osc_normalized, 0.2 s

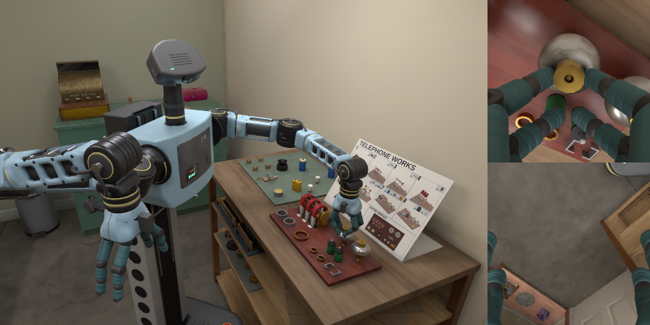R 250 -460 311, -1 1 -100, 0 100 1, 112, tips 19 -66 131, 19 66 131, -19 66 131, -19 -66 131. L 583 126 86, 0 1 -100, 97 -25 0, 20, tips 18 18 131, 19 -18 131, -19 -11 129, -19 10 129. Base. Camera 624 -822 735, -35 84 -41, 92 38 -1

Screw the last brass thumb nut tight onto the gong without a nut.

[0.000, 0.000, 0.000, 0.000, 0.000, 0.000, -1.00, 0.000, 0.000, 0.000, 0.000, 0.000, 0.000, 0.000, 0.000, 0.000, 0.000, 0.000, 0.000, -0.042, 0.032, -0.006, -0.011, -0.008, -0.695, 0.93, 0.000, 0.000, 0.000, 0.000, 0.011, -0.006, 0.000, 0.014, -0.007, 0.000, -0.013, -0.006, 0.000, 0.000, 0.000]
